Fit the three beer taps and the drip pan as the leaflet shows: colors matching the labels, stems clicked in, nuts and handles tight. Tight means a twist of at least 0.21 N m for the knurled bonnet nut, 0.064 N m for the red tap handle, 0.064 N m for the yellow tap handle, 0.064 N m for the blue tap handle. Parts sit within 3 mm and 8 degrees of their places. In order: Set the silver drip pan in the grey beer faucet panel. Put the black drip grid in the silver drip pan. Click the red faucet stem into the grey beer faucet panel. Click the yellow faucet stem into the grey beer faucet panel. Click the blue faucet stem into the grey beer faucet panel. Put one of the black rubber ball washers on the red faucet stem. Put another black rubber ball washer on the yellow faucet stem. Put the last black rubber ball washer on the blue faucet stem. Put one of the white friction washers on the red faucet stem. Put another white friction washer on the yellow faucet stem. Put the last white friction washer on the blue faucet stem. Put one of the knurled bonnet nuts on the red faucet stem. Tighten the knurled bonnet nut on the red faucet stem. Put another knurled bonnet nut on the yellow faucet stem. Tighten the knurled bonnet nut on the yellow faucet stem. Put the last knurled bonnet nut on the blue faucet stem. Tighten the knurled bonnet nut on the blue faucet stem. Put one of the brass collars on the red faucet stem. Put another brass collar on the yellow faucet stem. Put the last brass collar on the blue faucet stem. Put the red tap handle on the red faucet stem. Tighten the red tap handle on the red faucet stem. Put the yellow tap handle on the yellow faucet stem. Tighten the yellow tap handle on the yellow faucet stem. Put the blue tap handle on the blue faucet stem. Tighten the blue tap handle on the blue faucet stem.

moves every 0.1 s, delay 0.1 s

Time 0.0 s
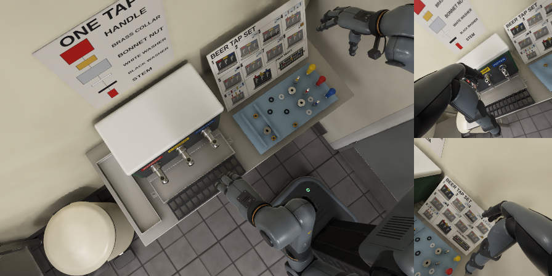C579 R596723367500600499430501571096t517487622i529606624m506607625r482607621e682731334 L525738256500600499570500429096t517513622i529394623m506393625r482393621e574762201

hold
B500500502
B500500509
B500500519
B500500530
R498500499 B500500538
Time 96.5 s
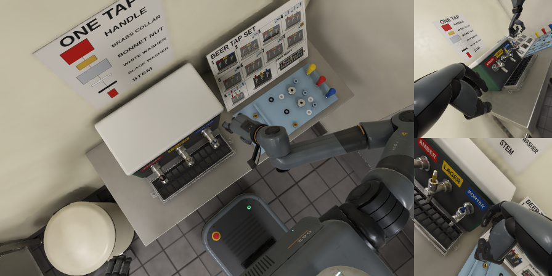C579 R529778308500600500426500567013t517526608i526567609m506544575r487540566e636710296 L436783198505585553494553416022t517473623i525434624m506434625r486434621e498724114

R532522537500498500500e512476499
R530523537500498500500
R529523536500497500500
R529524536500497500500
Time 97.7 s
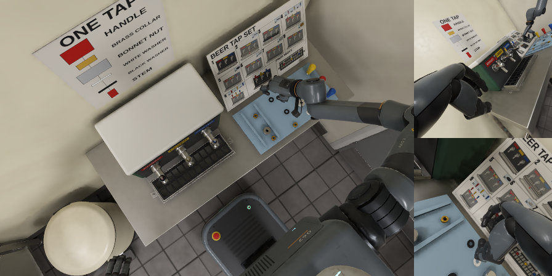C579 R567811353500600499418501557013t517526608i526567609m506544575r487540566e637703298 L436783198504585553494553415022t517473623i525434624m506434625r486434621e498724114

R500511500
hold
hold
R500499500500499500500
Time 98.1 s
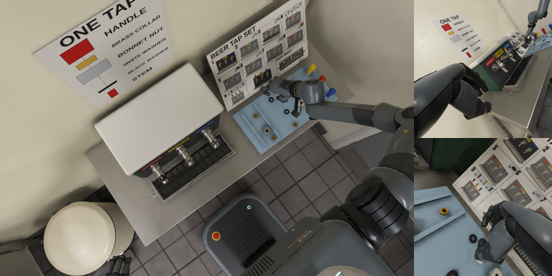C579 R568816353500600500418500557013t517526608i526567609m506544575r487540566e636707297 L436783198505585553494553415022t517473623i525434624m506434625r486434621e498724114

hold
hold
R500508501
R499516501
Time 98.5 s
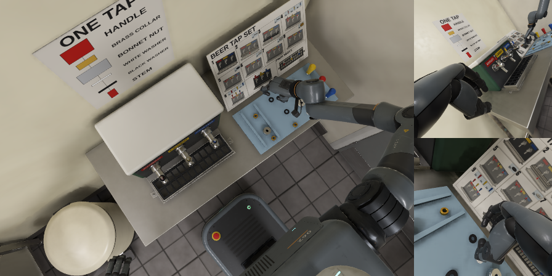C579 R568816354500600500417500556013t517526608i526567609m506544575r487540566e635707298 L436783198505585553494553415022t517473623i525434624m506434625r486434621e498724114

R499518501
R500516500
R500514500
R500511500
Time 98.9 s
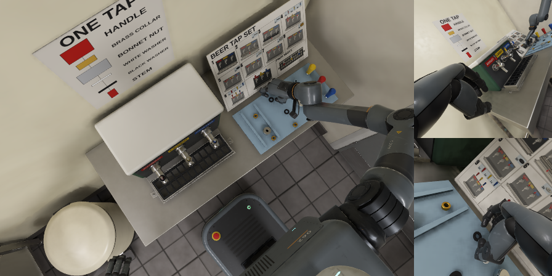C579 R567823354500600499417500556013t517526608i526567609m506544575r487540566e632713297 L436783198504585553494553415022t517473623i525434624m506434625r486434621e498724114

R500506500
hold
hold
Rt501503500i500497500
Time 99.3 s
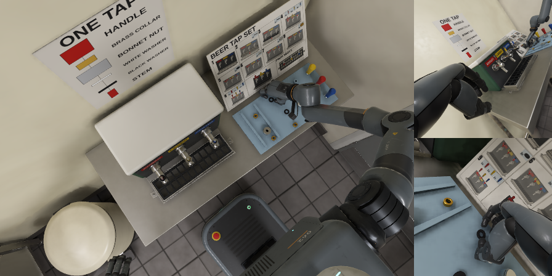C579 R567826354500600500417500556013t517526608i526567609m506544575r487540566e631715297 L436783198505585553494553415022t517473623i525434624m506434625r486434621e498724114

Rt500505500i499495500
hold
Ri500495500
Ri499495500
Rt500497500i500499500
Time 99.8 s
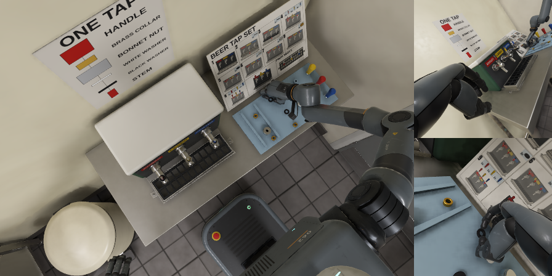C579 R567826354500600500417500556006t517530608i525562609m506544575r487540566e631715297 L436783198505585553494553415022t517473623i525434624m506434625r486434621e498724114

Rt501500499i500498499m500500499r500500499
R501501500t501502498i500498498m500500497r500500497
Rt501503499i500496498
Rt501504499m500500497r500500497
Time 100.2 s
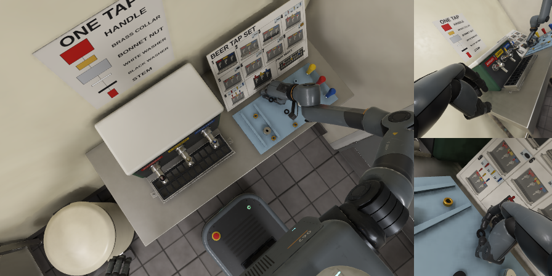C579 R567826354500600500417500556007t517529607i525561609m506544573r487540565e631715297 L436783198505585553494553415022t517473623i525434624m506434625r486434621e498724114

Rt500504499m500500497r500500497
Ri499495498m500500497r500500497
Rm500500497r500500497
R500500500t501505499m500500497r500500497
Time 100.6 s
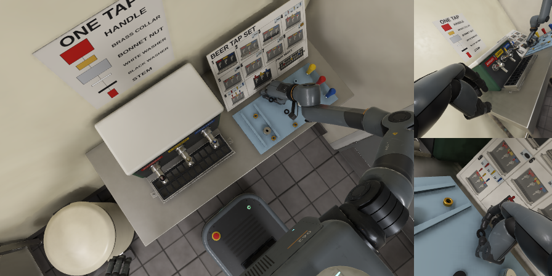C579 R567826354500600500417500556006t517529607i525560609m506544569r487540561e631715297 L436783198505585553494553415022t517473623i525434624m506434625r486434621e498724114

R500496500m500500497
R500491500t501505498m500500497r500501498
R500486500t501506498i500494498m500500497
R499482499
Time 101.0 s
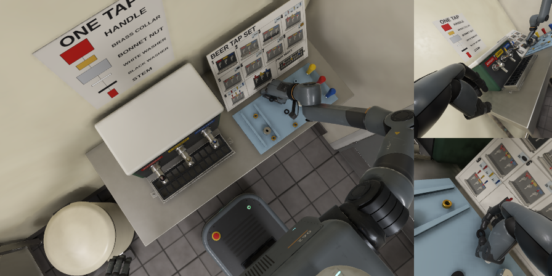C579 R567824354500600500417500557006t517529608i525560609m506544566r487541558e632714297 L436783198505585553494553415022t517473623i525434624m506434625r486434621e498724114

R494473494500501501500m500501498r500501499
R488466487500502500500
R480465478500503500500
R473467471500503500500e511487496
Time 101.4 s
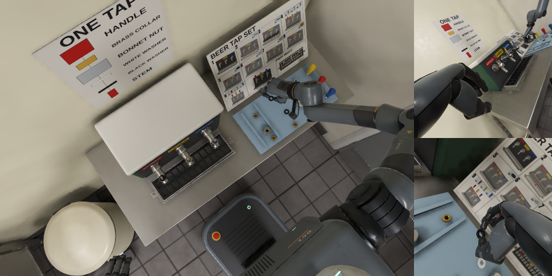C579 R564811350500600500419500558007t517529608i525560609m506545563r487542557e637707297 L436783198505585553494553415022t517473623i525434624m506434625r486434621e498724114

R470469468500503500500e507490498
R469470467500503500500e504493499
R470471467500503500500
R470471468500504500500
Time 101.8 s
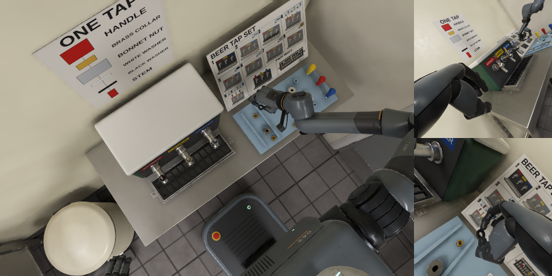C579 R550798336500600500422500562007t517529608i525560609m506545563r487542557e641702295 L436783198505585553494553415022t517473623i525434624m506434625r486434621e498724114

R469471468499504500500
R468472467499504500500
R467473467500504500500
R466475467500504500500e484519505
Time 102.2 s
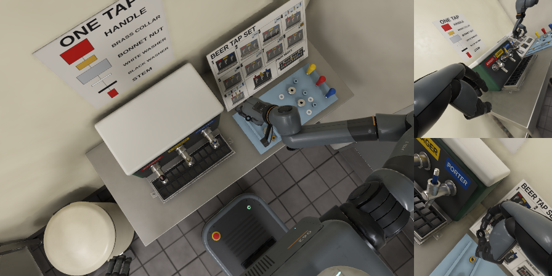C579 R537785322500600500426500567007t517529608i525560609m506545563r487542557e639704295 L436783198504585553494553415022t517473623i525434624m506434625r486434621e498724114

R465477468500504500500e478524506
R463479468500505500500e471530505
R462482467500505500500e464535503
R460484467500505500500e457536502
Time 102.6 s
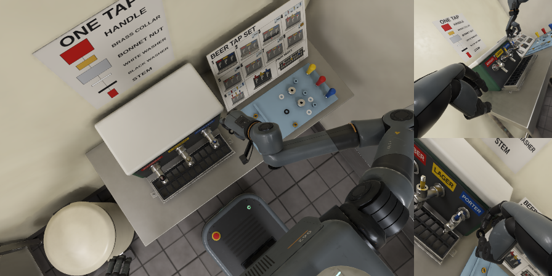C579 R521775308500600500431500572007t517529608i525560609m506545563r487542557e630715298 L436783198504585553494553415022t517473623i525434624m506434625r486434621e498724114

R459488468500506500500e450535499
R458491469499507500500e446531496
R458493470500506500500e445526494
R461496472500505500500e448520492
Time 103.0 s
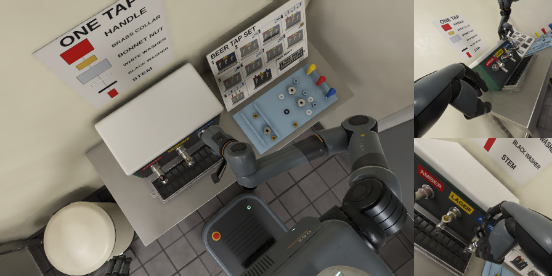C579 R503770295500600500438500578007t517529608i525560609m506545563r487542557e609730297 L436783198504585553494553415022t517473623i525434624m506434625r486434621e498724114

R467501479500504500500e458513491
R474507487500503500500e470508493
R481511494
R487511498
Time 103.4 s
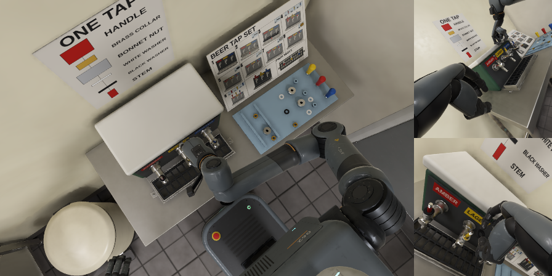C579 R489772287500600500442500582007t517529608i525560609m506545563r487542557e590736294 L435783198505585553494553415022t517473623i525434624m506434625r486434621e498724114

R493506500
R498502500
hold
hold
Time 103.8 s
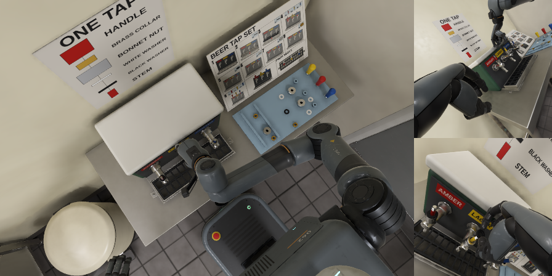C579 R486774287500600500442500582007t517529608i525560609m506545563r487542557e587737293 L436783198505585553494553415022t517473623i525434624m506434625r486434621e498724114

R501501500501500498500
R500502500502500495500
R500503500502500495500
R500504500501500496500
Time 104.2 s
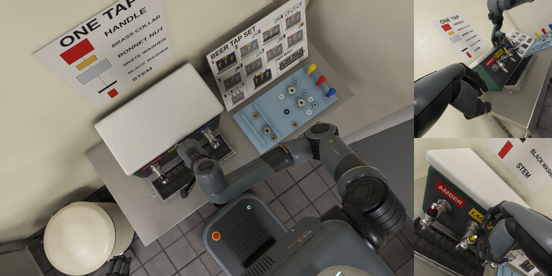C579 R486775287504600502442501582007t517529608i525560609m506545563r487542557e585737293 L436783198504585553494553415022t517473623i525434624m506434625r486434621e498724114

R500505500
R500505500501500499500
R501504500
R501501500500500500500
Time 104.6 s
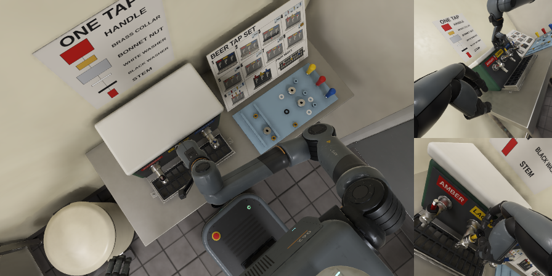C579 R487777287508600503442502582007t517529608i525560609m506545563r487542557e584737293 L436783198505585553494553415022t517473623i525434624m506434625r486434621e498724114

hold
hold
R499504501
R499509501
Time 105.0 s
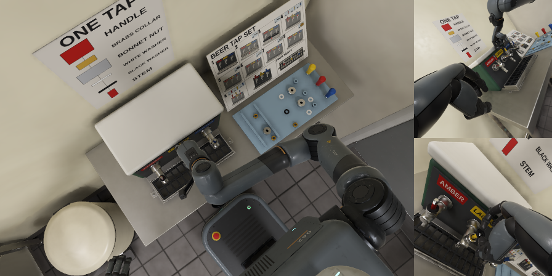C579 R487777287507600503442502582007t517529608i525560609m506545563r487542557e584737293 L436783198505585553494553415022t517473623i525434624m506434625r486434621e498724114

R500513500
R500513500
R500511500
R500508500t501505498i500496498
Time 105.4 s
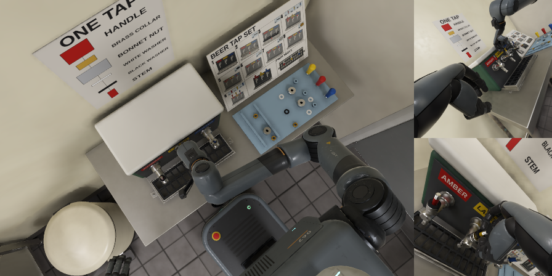C579 R486782287507600503442502582007t517529608i525560609m506545563r487542557e584738292 L436783198505585553494553415022t517473623i525434624m506434625r486434621e498724114

R500505500t500502499i500499499
Rt500499500i500501500
Rt500498500i500502500
Rt500497500i500502500
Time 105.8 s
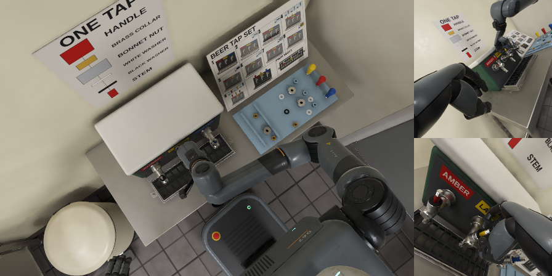C579 R486784287507600503442502582007t517529608i525560609m506545563r487542557e584738291 L436783198505585553494553415022t517473623i525434624m506434625r486434621e498724114

Ri500505500m500499502r500499502
Rt501500500i500504500m500499506r500499505
Rt500501500m500498507r500498506
R500498500m500499507r500499506
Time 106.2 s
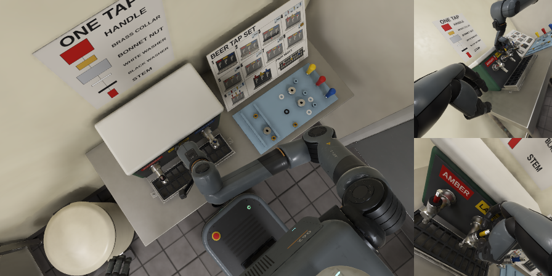C579 R486784287507600503442502582011t517527608i526564609m506544567r487541560e584738291 L436783198505585553494553415022t517473623i525434624m506434625r486434621e498724114

R500491500m500500504
R500482501e498495505
R501475501m500501501r500500501e498494507
R505473502t500498500i500503500m500500502
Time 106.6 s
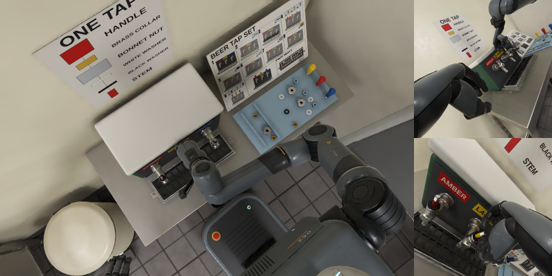C579 R487779287507600503442502582010t517527608i526565609m506543572r487540565e584738292 L436783198505585553494553415022t517473623i525434624m506434625r486434621e498724114

R518481508500499500500m500500502r500500501
R533492514499498500500r500500501
R544499519499498501500r500500501
R548501521500497501500e556483509
